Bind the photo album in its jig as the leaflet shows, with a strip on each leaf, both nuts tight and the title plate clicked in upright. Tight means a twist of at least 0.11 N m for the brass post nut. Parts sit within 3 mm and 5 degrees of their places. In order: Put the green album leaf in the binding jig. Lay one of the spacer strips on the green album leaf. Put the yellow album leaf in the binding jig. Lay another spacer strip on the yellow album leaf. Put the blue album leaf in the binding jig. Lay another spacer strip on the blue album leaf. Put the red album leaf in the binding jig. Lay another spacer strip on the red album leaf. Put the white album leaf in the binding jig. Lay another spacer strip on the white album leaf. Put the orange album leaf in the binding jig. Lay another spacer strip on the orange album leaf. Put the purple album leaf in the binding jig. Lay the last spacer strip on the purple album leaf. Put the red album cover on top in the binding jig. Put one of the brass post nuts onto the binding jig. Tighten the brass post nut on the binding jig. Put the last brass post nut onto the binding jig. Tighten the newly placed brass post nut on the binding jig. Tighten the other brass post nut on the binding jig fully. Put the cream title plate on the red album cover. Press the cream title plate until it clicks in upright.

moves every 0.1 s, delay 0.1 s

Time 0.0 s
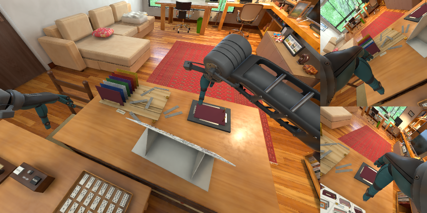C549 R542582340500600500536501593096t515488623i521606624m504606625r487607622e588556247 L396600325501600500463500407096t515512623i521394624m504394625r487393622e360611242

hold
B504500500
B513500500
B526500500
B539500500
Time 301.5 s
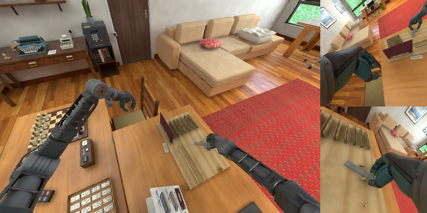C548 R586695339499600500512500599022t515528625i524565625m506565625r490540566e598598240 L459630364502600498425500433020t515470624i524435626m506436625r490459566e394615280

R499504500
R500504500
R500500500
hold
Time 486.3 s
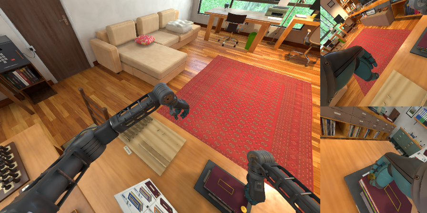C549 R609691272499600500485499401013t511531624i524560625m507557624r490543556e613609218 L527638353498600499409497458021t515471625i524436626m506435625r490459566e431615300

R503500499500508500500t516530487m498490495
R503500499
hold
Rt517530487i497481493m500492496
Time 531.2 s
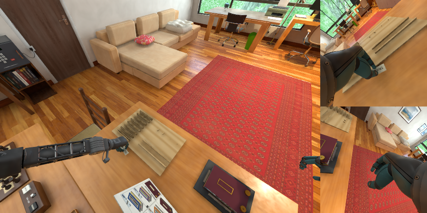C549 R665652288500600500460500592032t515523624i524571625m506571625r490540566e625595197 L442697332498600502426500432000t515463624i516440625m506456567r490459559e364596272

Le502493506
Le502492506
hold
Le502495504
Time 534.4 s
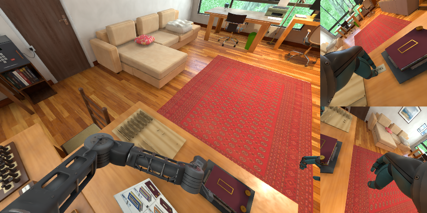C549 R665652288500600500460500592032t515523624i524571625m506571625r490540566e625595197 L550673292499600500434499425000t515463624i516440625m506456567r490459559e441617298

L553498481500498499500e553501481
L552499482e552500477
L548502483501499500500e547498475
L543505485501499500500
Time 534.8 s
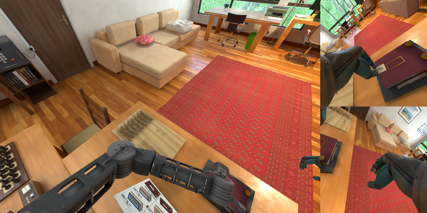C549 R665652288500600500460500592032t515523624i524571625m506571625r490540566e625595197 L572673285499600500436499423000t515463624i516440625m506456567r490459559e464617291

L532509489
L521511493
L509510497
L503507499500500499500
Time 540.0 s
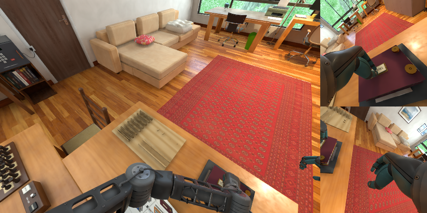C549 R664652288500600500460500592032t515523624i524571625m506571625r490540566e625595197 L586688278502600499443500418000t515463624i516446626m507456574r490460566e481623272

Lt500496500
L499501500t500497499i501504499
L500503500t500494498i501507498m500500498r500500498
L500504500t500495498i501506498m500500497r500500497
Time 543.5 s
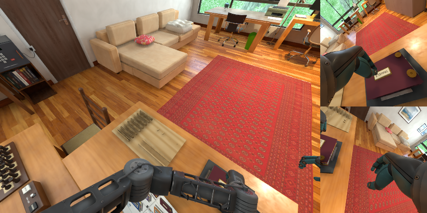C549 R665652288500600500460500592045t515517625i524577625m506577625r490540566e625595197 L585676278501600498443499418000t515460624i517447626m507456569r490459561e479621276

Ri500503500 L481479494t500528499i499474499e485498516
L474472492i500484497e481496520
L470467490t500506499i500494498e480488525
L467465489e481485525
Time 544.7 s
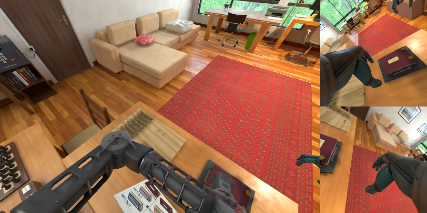C549 R664652288500600500460500592065t515507625i524587625m506586625r490540566e625595197 L554643268501600498443499418043t515493624i515413625m507456574r490460566e461610296

L499498500
hold
hold
hold
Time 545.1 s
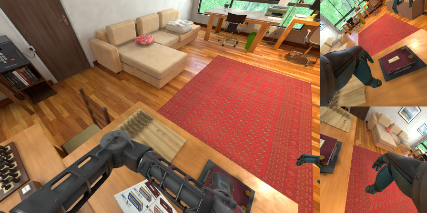C549 R664652288500600500460500592065t515507625i524587625m506586625r490540566e625595197 L553642267501600498443498418043t515493624i515413625m507456574r490460566e460609297

hold
hold
hold
hold
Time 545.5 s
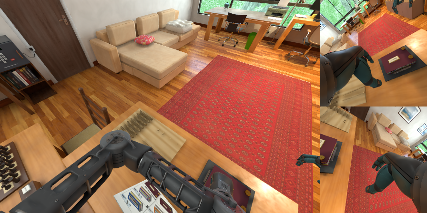C549 R665652288500600500460500592065t515507625i524587625m506586625r490540566e625595197 L553642268501600498443498418043t515493624i515413625m507456574r490460566e460609297

hold
hold
hold
hold
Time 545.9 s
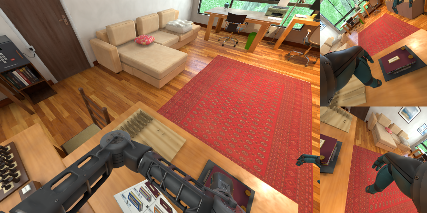C549 R665652288500600500460500592065t515507625i524587625m506586625r490540566e625595197 L553642267501600498443498418043t515493624i515413625m507456574r490460566e460609297

done
